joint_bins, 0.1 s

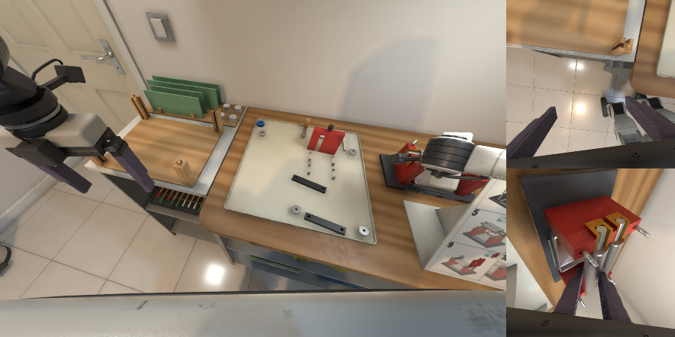R joints 101 76 -125 115 -150 91 -6, 444 -572 94, 31 -77 -56, 72 -20 67, 29. L joints 98 70 -84 126 100 -99 57, 350 290 169, 0 0 -100, 0 -100 0, 128. Torso joints 391. Base. Camera 145 -1 492, 61 -1 -80, -2 -100 0

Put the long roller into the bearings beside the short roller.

128 128 128 128 128 128 128 88 128 128 128 128 128 128 128 255 128 128 128 128
